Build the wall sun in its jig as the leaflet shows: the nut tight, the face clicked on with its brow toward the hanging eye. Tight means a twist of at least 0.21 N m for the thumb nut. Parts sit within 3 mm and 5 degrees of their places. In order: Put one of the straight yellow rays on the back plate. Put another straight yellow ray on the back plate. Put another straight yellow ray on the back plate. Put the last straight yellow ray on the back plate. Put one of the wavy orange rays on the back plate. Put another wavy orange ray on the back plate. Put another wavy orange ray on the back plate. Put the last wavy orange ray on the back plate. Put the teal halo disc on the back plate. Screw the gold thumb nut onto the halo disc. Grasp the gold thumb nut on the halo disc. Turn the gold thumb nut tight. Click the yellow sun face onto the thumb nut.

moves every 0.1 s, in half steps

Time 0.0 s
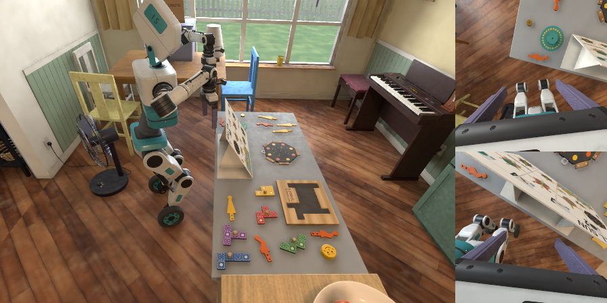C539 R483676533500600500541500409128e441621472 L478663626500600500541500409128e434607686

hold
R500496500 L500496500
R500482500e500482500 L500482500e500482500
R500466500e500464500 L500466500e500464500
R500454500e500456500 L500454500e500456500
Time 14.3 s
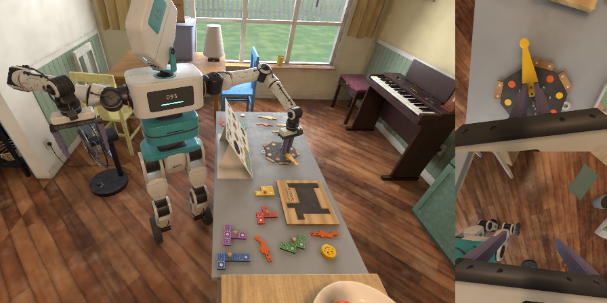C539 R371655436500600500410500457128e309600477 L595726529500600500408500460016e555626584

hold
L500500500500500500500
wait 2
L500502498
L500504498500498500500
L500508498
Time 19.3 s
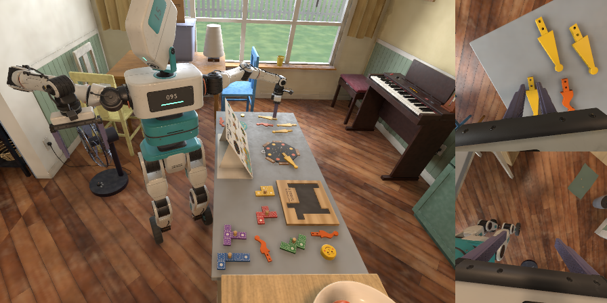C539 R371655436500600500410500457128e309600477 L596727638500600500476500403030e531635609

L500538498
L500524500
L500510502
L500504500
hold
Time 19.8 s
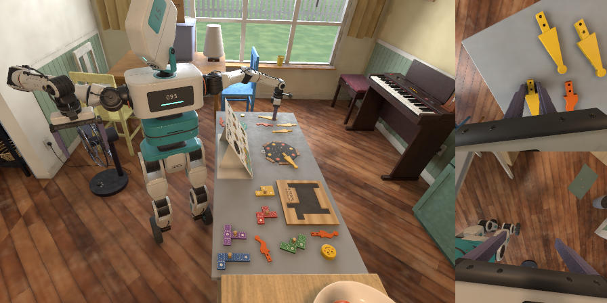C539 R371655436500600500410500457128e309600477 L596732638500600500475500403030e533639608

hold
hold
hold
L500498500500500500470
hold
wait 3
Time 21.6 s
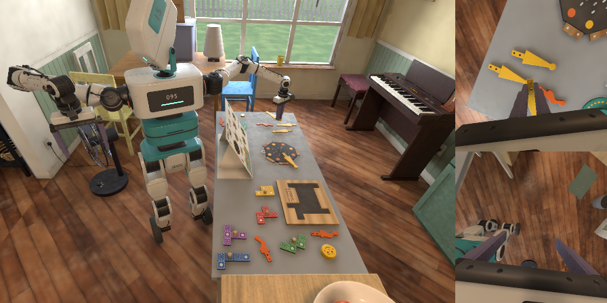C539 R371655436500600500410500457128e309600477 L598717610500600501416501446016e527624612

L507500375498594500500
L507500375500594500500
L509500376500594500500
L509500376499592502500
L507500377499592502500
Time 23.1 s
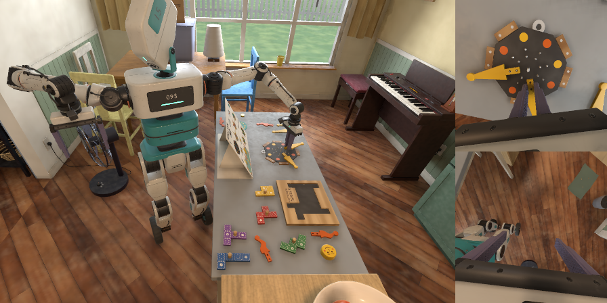C539 R371655436500600500410500457128e309600477 L602727544500600500460500592016e552626590

hold
L498504499
L496508499
L496510499
L500512500
L500512500
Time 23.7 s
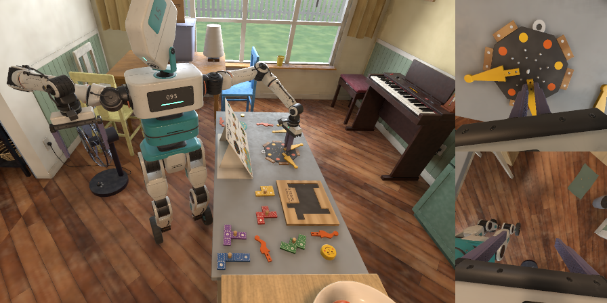C539 R371655436500600500410500457128e309600477 L601729544500600500460500592016e552626589

L500508500
hold
L500502500
hold
hold
L500502500500500500514
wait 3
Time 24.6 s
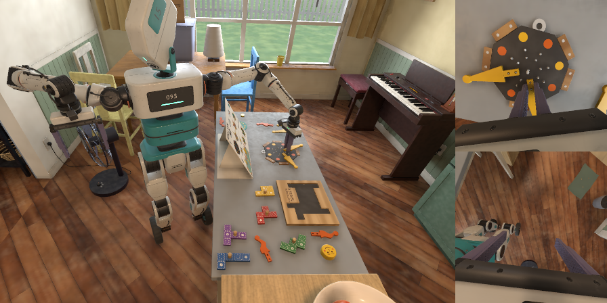C539 R371655436500600500410500457128e309600477 L601730544500600500460500592016e552626589

hold
hold
L500490500
L500476502500498500500
L506458515496484507500e488502519
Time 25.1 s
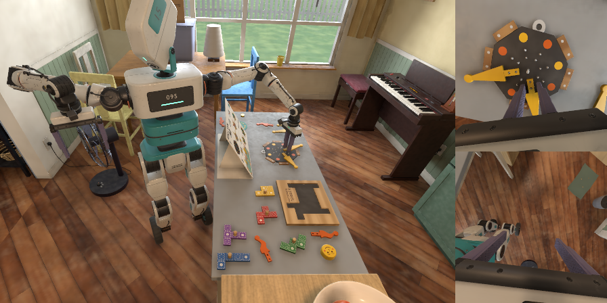C539 R371655436500600500410500457128e309600477 L601728544500600500459500591030e552626590

L512438534489464521500e486506518
L517442553482442527500e488506517
L523466570478422526500
L528486580481412517500
L530496581491410506500
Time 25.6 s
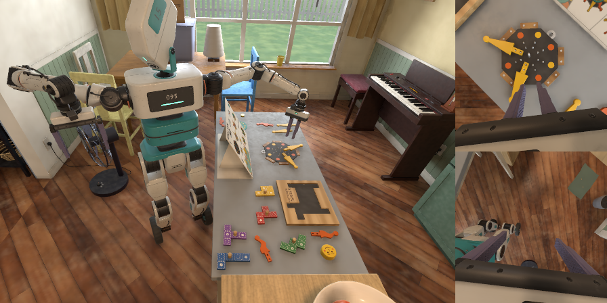C539 R371655436500600500410500457128e309600477 L607716560487597479415500552030e547627595

L530500581498410500500
L529500584502410500500
L531500583502410500500
L531500583500410500500
L531500583500410500500
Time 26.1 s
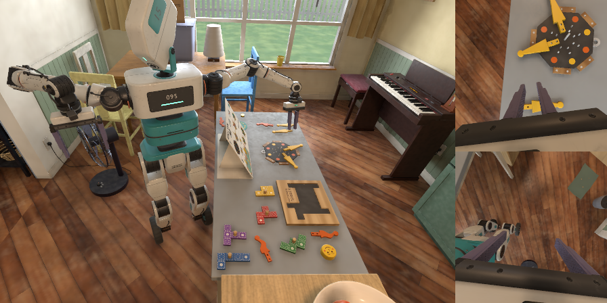C539 R371655436500600500410500457128e309600477 L615716583508597475406499467030e539626604

L531500583502410500500
L529500584502410500500
L531500583500410500500
L531504583500410500500
L528512580502412500500
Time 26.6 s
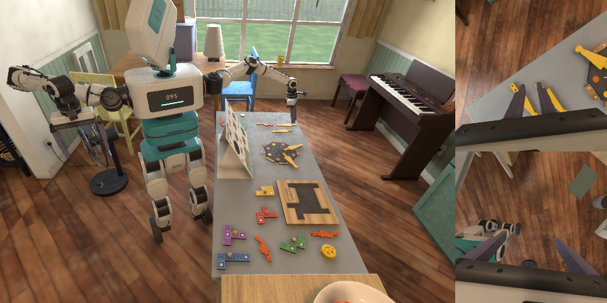C539 R371655436500600500410500457128e309600477 L624716607524597490465499406030e539623604

L523518569502426500500
L518524547500448500500
L511522526500470500500
hold
L500500502502498500500
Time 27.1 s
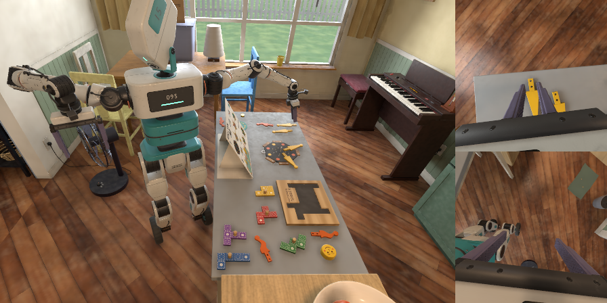C539 R371655436500600500410500457128e309600477 L628721618525597501507499400030e544627599

hold
hold
L500510502
L500520502
L500534500
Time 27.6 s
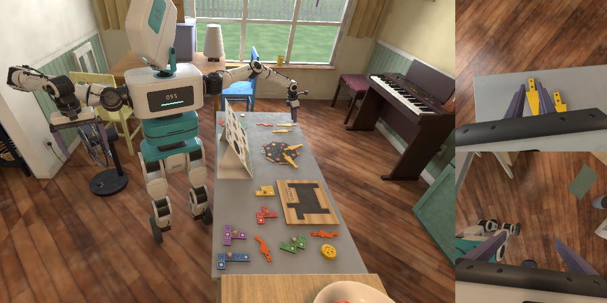C539 R371655436500600500410500457128e309600477 L628723618525597502507500400030e544628599

L500544500
L502536500
L500522500
L500510500
hold
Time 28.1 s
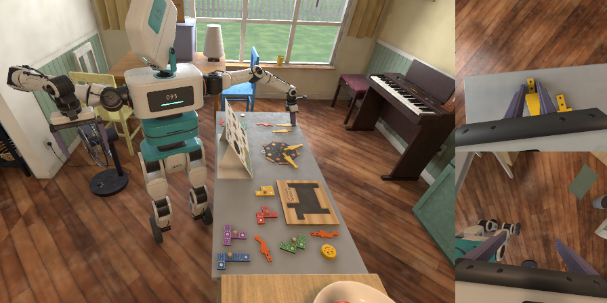C539 R371655436500600500410500457128e309600477 L628731618526597502507500400030e546633597

L500500500
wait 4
L499500502
hold
hold
hold
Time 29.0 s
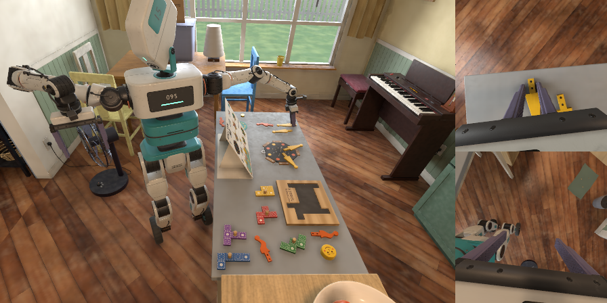C539 R371655436500600500410500457128e309600477 L628731618526597502507500400030e546633597

L500500498500502500470
hold
L500500500
hold
hold
hold
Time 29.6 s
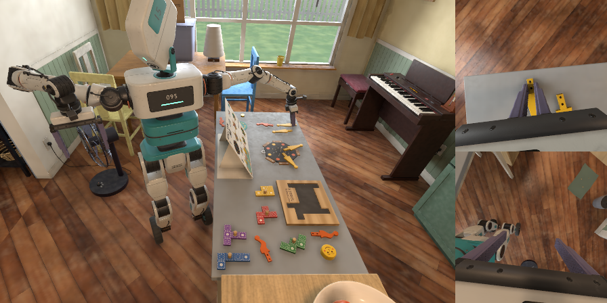C539 R371655436500600500410500457128e309600477 L628731618526597502506500400016e546633597

L500492500
L500476498
L491460488500506500500
L478442468500516500500
L466440446500528500500
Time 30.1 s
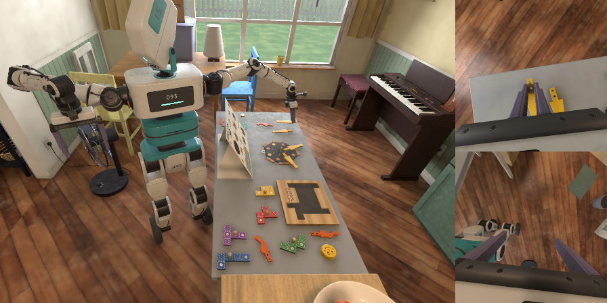C539 R371655436500600500410500457128e309600477 L624721613526597500498501400016e542625601

L453458419498542500500
L443480401498550500500
L437494394498554500500
L435500392498556500500
L433502393499556502500
